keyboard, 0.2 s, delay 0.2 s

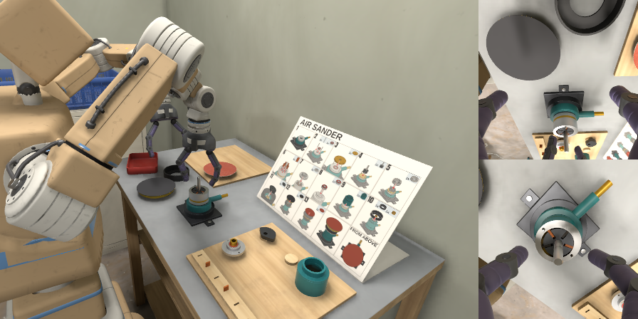R -94 410 764, -1 100 0, 97 0 -23, 61, tips 0 -39 146, 0 39 147. L -210 388 917, 19 94 -28, 83 0 56, 106, tips 0 61 146, 0 -61 147. Base. Camera 524, 2 41 91, 100 -5 0

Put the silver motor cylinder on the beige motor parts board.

R> f2 e7
